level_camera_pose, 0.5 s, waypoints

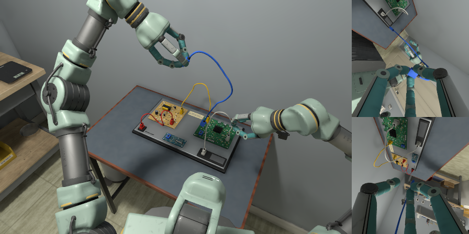R 212 569 534, -52 68 51, -70 0 -71, 18, tips 0 -34 146, 8 4 147, -8 4 147. L 21 342 565, 70 71 -10, 47 -35 81, 14, tips 0 15 146, 10 -6 144, -16 -9 146. Base. Camera 1744, 1 71 71, 100 -1 0
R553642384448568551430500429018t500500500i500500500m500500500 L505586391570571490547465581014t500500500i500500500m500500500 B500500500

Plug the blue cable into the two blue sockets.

R553642384448568551430500429017i499500500m501500500 L505586391570571490547465581000t499489494i500501500m510512493
